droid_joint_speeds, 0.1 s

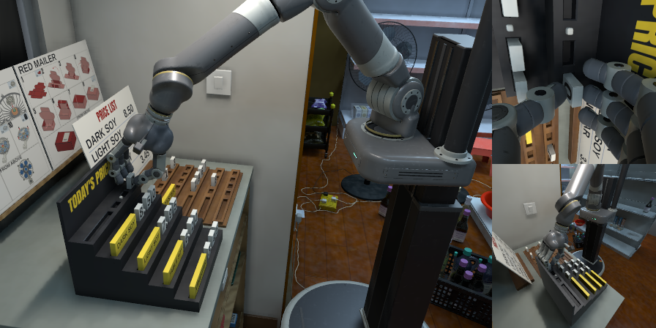R joints -26 39 -8 88 -22 37 29, 751 191 1034, 42 -6 -91, 90 -13 43, 15, tips 0 -20 175, 30 18 178, 0 19 178, -30 17 177. Torso joints 823. Base. Camera 478 1088 1541, -1 -89 -46, -100 -1 4

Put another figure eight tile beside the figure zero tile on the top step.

[0.08, -0.18, 0.03, 0.16, 0.01, 0.06, -0.12, 0.89, 0.000, 0.000, 0.000, 0.000, 0.000, 0.000, 0.000, 0.000, 0.000, 0.000, 0.000, 0.000, 0.000, 0.000, 0.000, 0.00]
